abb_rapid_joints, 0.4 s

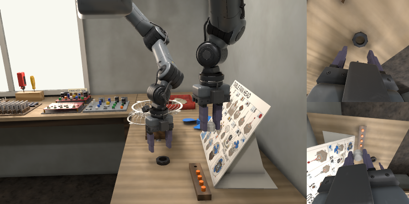R joints 77 76 -123 125 -52 -27 -139, 250 -360 207, -1 0 -100, -100 2 1, 30. L joints 41 -15 -114 67 -61 -40 92, 162 -134 55, 0 0 -100, -98 -17 1, 64. Torso joints 595. Base. Camera -92 -988 473, 25 93 -26, 96 -27 -4
T_ROB_R: MoveAbsJ [76.8,76.3,-123.0,125.0,-51.7,-27.0,-138.7], vmax, fine, tool0;
T_ROB_R: g_MoveTo 30.1;
T_ROB_L: MoveAbsJ [40.5,-15.1,-113.7,66.6,-61.4,-39.6,91.5], vmax, fine, tool0;
T_ROB_L: g_MoveTo 63.8;
Set_torso [594.9];
Set_base [0.0,0.0,0.0];

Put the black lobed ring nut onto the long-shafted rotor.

T_ROB_R: MoveAbsJ [76.6,76.1,-123.0,125.1,-51.5,-27.1,-138.5], vmax, fine, tool0;
T_ROB_R: g_MoveTo 0.4;
T_ROB_L: MoveAbsJ [40.5,-14.9,-113.8,66.9,-61.6,-39.8,91.7], vmax, fine, tool0;
Set_base [-9.2,-41.2,4.6];
